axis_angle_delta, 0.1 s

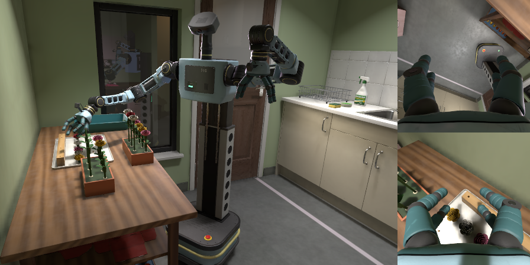R 632 -419 161, 82 15 -56, 18 -98 0, 56, tips 19 -36 131, 19 36 131, -19 36 131, -19 -36 131. L 406 450 418, 0 0 -100, 0 -100 0, 112, tips 19 66 131, 19 -66 131, -19 -66 131, -19 66 131. Base. Camera 1372 836 578, -80 -53 -29, -56 83 3

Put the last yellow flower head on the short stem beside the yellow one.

right position: 0.2 2.3 -3.3; rotation: 0.01 -0.01 1.00 11.2; gripper: 5.6; thumb: 0.0 0.0 0.0; index: 0.0 0.0 0.0; middle: 0.0 0.0 0.0; ring: 0.0 0.0 0.0
left position: 0.0 0.0 0.0
